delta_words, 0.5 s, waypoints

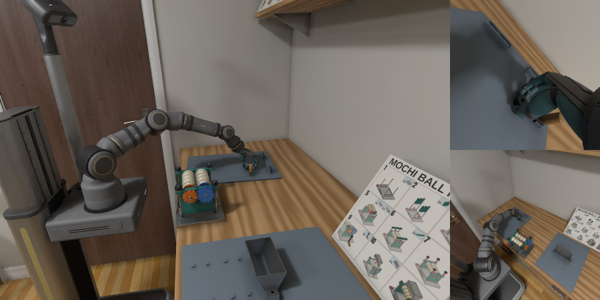R 90 550 1152, -1 100 0, 100 1 8, 22, tips 13 22 104, 20 58 105, 5 56 105. Base. Camera 1391, -2 37 93, 100 5 0

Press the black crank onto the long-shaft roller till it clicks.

R close 5t500500500i500492501m500498500 B500500500
